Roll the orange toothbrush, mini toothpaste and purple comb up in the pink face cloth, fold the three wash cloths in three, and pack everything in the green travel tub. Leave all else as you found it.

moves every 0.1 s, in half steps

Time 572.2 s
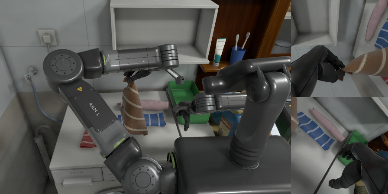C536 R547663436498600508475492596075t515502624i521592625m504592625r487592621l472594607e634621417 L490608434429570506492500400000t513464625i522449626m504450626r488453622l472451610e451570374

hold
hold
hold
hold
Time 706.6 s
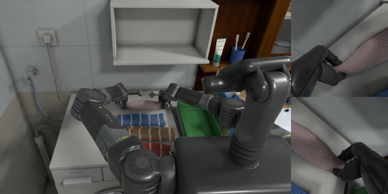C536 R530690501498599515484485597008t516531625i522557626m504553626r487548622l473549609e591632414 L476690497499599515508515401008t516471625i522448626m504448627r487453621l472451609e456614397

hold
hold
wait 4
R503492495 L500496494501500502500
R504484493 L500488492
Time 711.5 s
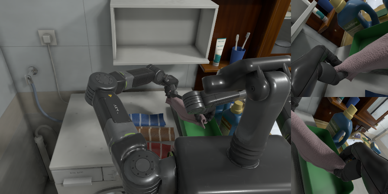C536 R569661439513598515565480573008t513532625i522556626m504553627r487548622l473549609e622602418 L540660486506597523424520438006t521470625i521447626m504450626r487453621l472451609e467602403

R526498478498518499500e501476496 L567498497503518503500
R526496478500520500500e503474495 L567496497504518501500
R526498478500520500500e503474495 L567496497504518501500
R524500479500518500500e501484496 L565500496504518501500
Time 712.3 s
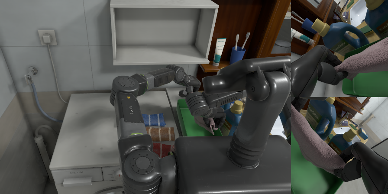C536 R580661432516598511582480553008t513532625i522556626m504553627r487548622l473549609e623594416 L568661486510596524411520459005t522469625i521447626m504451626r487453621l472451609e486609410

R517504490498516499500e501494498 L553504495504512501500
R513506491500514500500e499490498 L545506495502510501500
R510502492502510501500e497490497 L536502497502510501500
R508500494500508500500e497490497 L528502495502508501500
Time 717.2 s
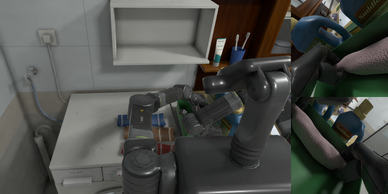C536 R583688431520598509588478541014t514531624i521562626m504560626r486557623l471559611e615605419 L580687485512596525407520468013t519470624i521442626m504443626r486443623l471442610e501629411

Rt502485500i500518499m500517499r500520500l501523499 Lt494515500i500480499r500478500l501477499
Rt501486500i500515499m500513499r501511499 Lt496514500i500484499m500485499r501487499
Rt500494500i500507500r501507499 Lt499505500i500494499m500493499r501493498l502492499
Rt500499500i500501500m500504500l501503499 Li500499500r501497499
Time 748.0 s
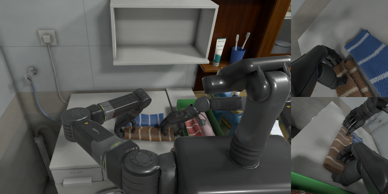C536 R538691444485599501401485501038t515520624i521573625m504574625r488574621l473575609e637622416 L485691446520598500598480499037t515480624i521428625m504428625r487427622l473426609e447629388

R501500498499500504500t500504500i500496500m500496500r500495500l500496500 L502498499500500494500t500496500i500505500m500505500r500505500l500505500
R502500499501500504500t500503500i500496500m500496500r500496500l500495500 L502496499500500494500t500496500i500505500m500505500r500505500l500505500
R503500497501500504500t500503500i500496500m500496500r500496500 L502496499500500494500i500505500m500505500r500505500l500505500
R503500497501500504500t500503500i500495500m500496500r500496500l500495500 L503498497500500494500t500496500i500505500m500505500r500505500l500505500
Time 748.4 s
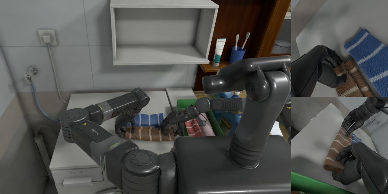C536 R538691444482598501402482501031t515524624i521570625m504570625r488568621l473570609e638624416 L485690446525597500597475499027t515476624i521434626m504434625r487433622l473432609e446629387

R501500498499500504500t500504500i500495500m500495500r500496500l500495500 L503498497500500494500t500496500i500505500m500505500r500505500l500505500
R501500498499500504500i500495500r500496500l500495500 L502498499502500494500t500496500i500506500m500505500r500505500l500505500
R501500498501500504500t500504500i500495500m500495500r500496500l500495500 L502498499502500494500t500496500i500506500m500505500r500506500l500504500
R503500497500500506500t500504500i500494500m500495500r500496500l500495500 L502498499500500494500t500495500i500506500m500505500r500506500l500504500
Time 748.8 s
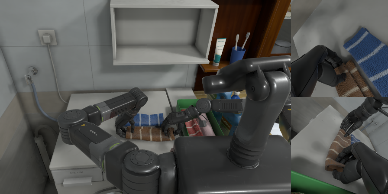C536 R537691444479598501402479501023t515527624i521565626m504566625r488563621l473564609e639626415 L485691445529596500596471499017t515472624i521440626m504439625r487440622l473438609e445629386

R503502497t500504500i500494500m500495500r500496500l500495500 L502498499500500494500t500495500i500506500m500505500r500506500l500504500
R502502499499500504500t500504500i500494500m500495500r500496500l500495500 L504498499500500494500t500495500i500507500m500505500r500506500l500504500
R501500498501500504500t500504500i500493499m500495500r500496500l500495500 L504498499500500494500t500494500i500507500m500506500r500506500l500504500
R502502499499500504500t500505500i500492499m500495500r500496500l500495500 L502498499t500494500i500508499m500506500r500506500l500504500
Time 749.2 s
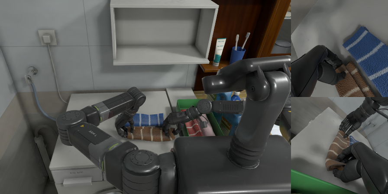C536 R537691444475597501403475501015t515531625i521560626m504561626r488558621l472558609e640629415 L486691445534594499594466499008t515468625i521446627m504445626r487447622l473443609e444630385

Rt500505500i500492499m500494500r500495500l500495500 L501498498501500496500t500493500i500507498m500506500r500506500l500504500
Rt500507499i499494499m500494499r500495500l500494500 Lt500491499m500507499l500505500
Rt500503499i499498499m500493499r500495500l500494500 Lt500492498m500503499l500506500
Rt500505499i499495499m500497499r500495500l500498500 Lt501484495i499509496m500505497
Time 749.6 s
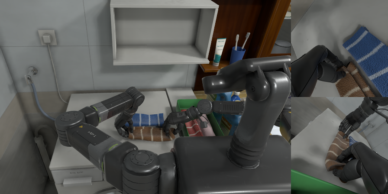C536 R537691444474597500403474501012t515531625i521558626m504558626r488553622l472551610e640630414 L486690445536593500593464499003t515467626i522449626m504449627r487452622l473448609e443630384

Rt500512497i500492498m500496498 Lt502477492i498513495m501507496
R503502497500500500500t501519494i499488496m501495497 Lt502476492i498513495
Rt502522493i499486495m501493497
Rr500498499 L502498499
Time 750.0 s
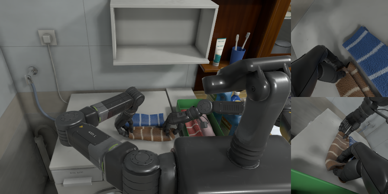C536 R537691444474596500404474501008t516533625i521557626m504557626r488551622l472551609e640630414 L486690445536593500593464499002t515467626i522450625m504449626r487453622l473451609e443630384

R501490496501500498500 L503486497499500504500
R500478494501500496500t501520493 L503474495500500506500
R498468493501502496500 L502466492500502506500e499480504
R496464493499502496500r500499500 L502464492501502504500
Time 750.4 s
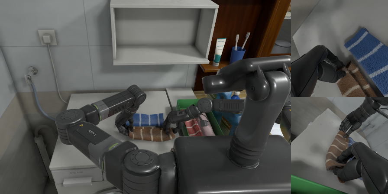C536 R536688443475597501403475502007t516533625i521556626m504556625r487550622l472551609e640626415 L486687445533594499594467498001t515466626i523450626m504450626r487453622l473451609e443627385

R494462492499502496500e490460508 L502466492501502504500
R496464493e492460506 L503466495500502506500
R499476496501500498500e499476502 L501478496
hold
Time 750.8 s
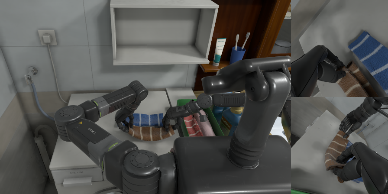C536 R535681442478597501403478503007t516533625i521556626m504556625r487550622l472551609e639619416 L486681444530595499595470497001t515466626i523450626m504449626r487453622l473451609e443625386

hold
L502496499
hold
hold
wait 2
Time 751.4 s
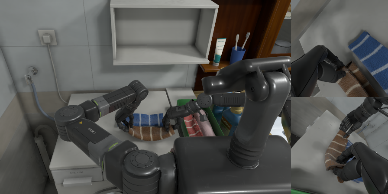C536 R535681442478598501402478502007t516533625i521556626m504556625r487550622l472551609e639619416 L486681444530596499595470497001t515466626i523450626m504449626r487453622l473451609e443625386

R502492499500502500500 L502494499
R505486497500504500500 L504488501500502500500
R507476496501506498500 L507476504499506502500
R512468493501508496500 L512466509501508502500
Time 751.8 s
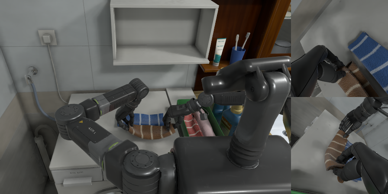C536 R536678442479598502402479506007t516533625i521556626m504556625r487550622l472551609e640616416 L487678445529596498596471495001t515466626i523450626m504449626r487453622l473451609e444624386

R517456492501510496500 L517454515501512502500e512466516
R520452489499514496500 L520452518501514504500e516456519
R522458487499518496500l500499500 L526456521501518504500e521464522
R524466486499522496500 L531466525501522504500e526478525
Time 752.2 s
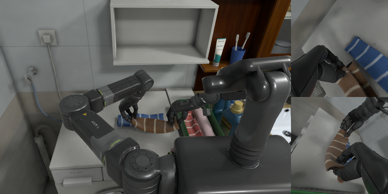C536 R540669440482598504403482517007t516533625i521555626m504556625r487550622l472551610e642602414 L491669449526596496595473483001t516466626i523450626m504449626r487453622l473451609e447617390

R524472486499524496500 L534472529499524504500
R524476486499524496500e493418478 L538476530499524504500
R527478484497526495500e496430476 L541478531501526504500
R527482482497528497500e507456479 L545480532501528504500
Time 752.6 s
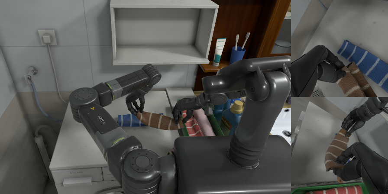C536 R546665438486599505407485534007t515534625i521555626m504556625r487550622l472550609e642586409 L499664456522597490591476466001t516466626i523450626m504450626r487453622l473451609e454614396

R525486482497530497500e524494488 L547484533501530504500
R525488484499530498500 L549486533501530504500
R524490488499530498500 L552488532501530504500
R521492489499530498500 L554490532500530506500
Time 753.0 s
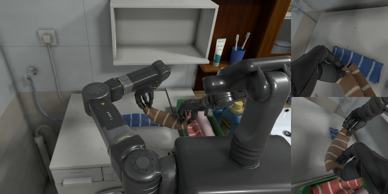C536 R551663435489599507417487554007t515534625i521555626m504556625r487550622l472550609e647586407 L509662463516598486582479447001t516466626i523450626m504450626r487453622l473451609e463612402

R521494489499530498500 L552494530500528506500
R521496489499528498500t502520493 L553498528501528504500
R523498491499528498500 L555498527503528505500
R523498491499528496500 L557498527503528505500
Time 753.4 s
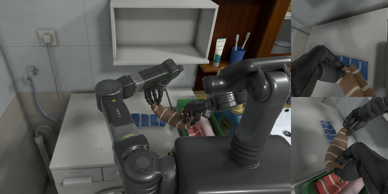C536 R556662434492599508429489570007t514534625i521555626m504556626r487550622l472550609e651589406 L520662470509598484570482431001t516466626i523450626m504450626r487453622l473451609e473611406

R520498493499528496500e498494499 L559498526503528505500e551492517
R520498495499528498500e496492499 L562498524503528505500
R520498495499528498500 L562496524505528505500
R520498495497526495500 L560496522505528505500
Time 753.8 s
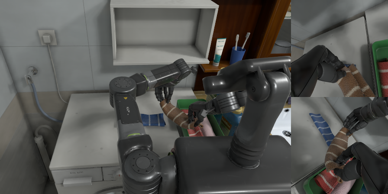C536 R560662433496600508445491583007t514534625i521555626m504556626r487550622l472550609e650588406 L533662475501599484555486417001t517466626i523450626m504450626r487453622l473451609e484610410

R519498497497526495500 L562496522505528505500
R519498499499528496500 L561498520503528503500
R516498500499528496500 L559498519503528503500
R515500500499528496500 L560498517505526505500
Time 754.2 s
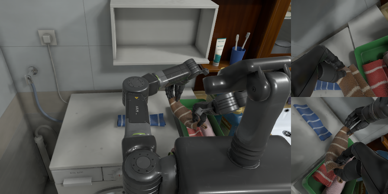C536 R565662434500600507463493592006t514534625i521555626m504556626r487550622l472550609e648587407 L546662480495599486537489408001t517466626i523450626m504450626r487453622l473451609e495611412

R512506501497528495500 L560504516505526505500
R510512501497526495500 L559510513505528505500
R510516503497524495500e470498511 L553516512505526505500
R507516504500524494500 L547516510505522503500
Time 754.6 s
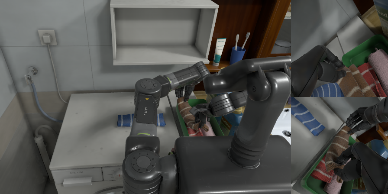C536 R567665435504600505480496598006t514534625i521555626m504556626r487550622l472550609e644587409 L558665484488599490519493402001t517466626i523450626m504450626r487453622l473451609e506612412

R505514503500520494500 L537514508505518503500
R504514501499514496500 L530512506503514503500
R502508499499510498500 L520508503501510502500
R501504498 L512504501502506501500
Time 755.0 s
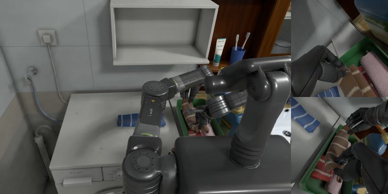C536 R568668435507600504490497599006t514534625i521555626m504556626r487550622l472550609e640588411 L564667485485599493510494401001t517466626i523450626m504450626r487453622l473451609e512614412

hold
hold
hold
R499506496501502498500 L499506498
R499516496 L499514498
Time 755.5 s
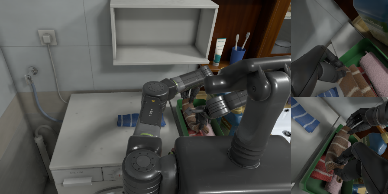C536 R568669435508600504491496600006t514534625i521555626m504556626r487550622l472550609e639588411 L565668485486599494509495401001t517466626i523450626m504450626r487453622l473451609e513615412

R498526493499500498500 L501524498
R498532493 L501530498
R496536493501498496500 L501534498500502500500
R495536495503500497500 L499534498
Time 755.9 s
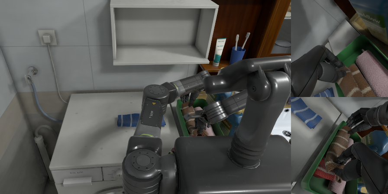C536 R569675435509599504491497600006t514534625i521555626m504556626r487550622l472550609e637592413 L565675485486599494509495401001t517466626i523450626m504450626r487453622l473451609e514619412

R495536495503500497500e482520512 L497534497498500499500
R495534495e483520510 L497532497496498499500
R495528495504500499500e487516509 L499528498
R497522495 L498520499498500499500
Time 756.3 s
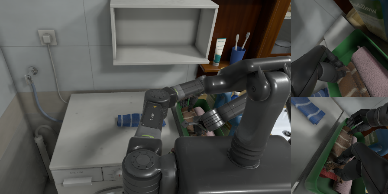C536 R568682434511599506491494599006t514534625i521555626m504556626r487550622l472550609e633596415 L565682485486599491509492401001t517466626i523450626m504450626r487453622l473451609e515623411

L496508499
R497504495
L499498498
hold
hold
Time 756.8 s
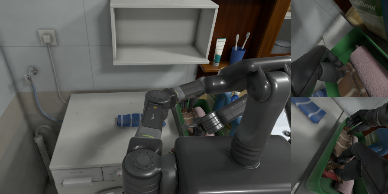C536 R568684434511599507491493599006t514534625i521555626m504556626r487550622l472550609e632598416 L565683485486599491509492401001t517466626i523450626m504450626r487453622l473451609e515624411

hold
Rl500501500
R499498496498498499500t502511496i500496498m500500499r500504500l499506501 L498498499502500501500t500485495i498504498m500499499r500494500l498494501
R499496496496498499500t501496499i500510500m500510500r500516500l499515501 L498496499504500501500t499501498i499489501m499486501r499485501l497485502
R500496494494500498500t501486500i500517500m500512499r500521501l500523500 L498496499506500500500t498512499i500479500m500481500r500477500l499479501e494510500
Rt499483500i500516499m500514499r501516499l501518499 L498494499t499515499i499481500m500484499r500482500l501480499e494510500
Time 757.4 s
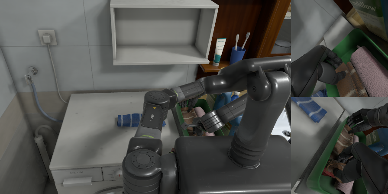C536 R568684433512599505491496600023t515528624i521566626m504566625r487567623l471568610e632597416 L565683485486599493509495401019t515470624i522437626m504436626r487436622l471435611e515624411

R497496497496500499500t499486500i500514499m500512500r501509499l501509499 L499496498504500499500t499514500i499485499m500488499r501491499
R497494497496500501500t500494500i500506499m500507500r500506499l501506499 L499494498504500501500t500506500i499494499r501494499
R499494496496500501500t500499500i500502500m500503501r500504500 L498494499504500501500t500501500m500497500
R499496496496500499500i500499500 L500494500506500502500r500497500
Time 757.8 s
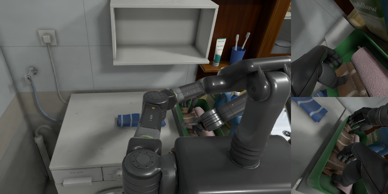C536 R568683433511599502491499600041t515518624i521575625m504575625r487574622l472576609e633597415 L565683486485599496509497400037t515480624i521427625m504428625r488427621l472426609e514625411

R499496496496500499500
L499496498504500499500
R499496498498500499500
hold
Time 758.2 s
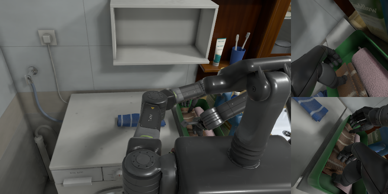C536 R568683433512599500491501600041t515519624i521575625m504575626r488575622l472576609e633596415 L565682486485599499509500400037t515479624i521427625m504428625r488427622l472426609e513625411

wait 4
L497496497
hold
hold
L496498499
